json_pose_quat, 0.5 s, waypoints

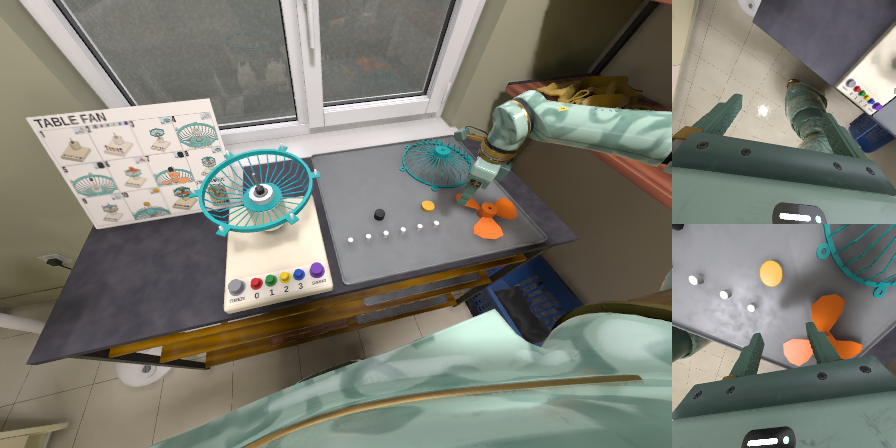R 427 -486 115, 0 0 -100, 58 -81 0, 60. L 305 417 386, 0 -1 -100, 28 -96 0, 110. Base. Head -18 55. Camera 145 -23 556, 55 -18 -82, -32 -95 0
{"right": {"position": [0.427, -0.486, 0.115], "rotation": [0.001, -0.953, -0.304, -0.002], "gripper": 0.060}, "left": {"position": [0.305, 0.417, 0.386], "rotation": [0.003, 0.990, 0.143, -0.002], "gripper": 0.110}, "base": [0.000, 0.000, 0.000], "head": [-0.320, 0.956]}

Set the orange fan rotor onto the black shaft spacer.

{"right": {"position": [0.401, -0.595, 0.075], "rotation": [0.000, -0.930, -0.367, -0.001]}}
